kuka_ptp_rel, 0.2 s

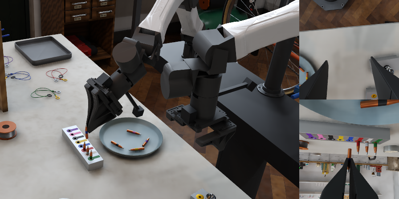R joints 34 46 76 5 112 18, 598 -1 69, 83 10 -56, -9 99 4, 5. L joints 14 27 81 75 88 18, 382 197 113, -6 -2 -100, -7 100 -1, 75. Camera 973 768 686, -49 -70 -52, -85 52 11

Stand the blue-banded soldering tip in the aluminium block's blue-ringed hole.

R: PTP_REL {A1 0.04, A2 1.77, A3 0.06, A4 -4.98, A5 2.05, A6 -2.62}
R: GRIP(0.0)
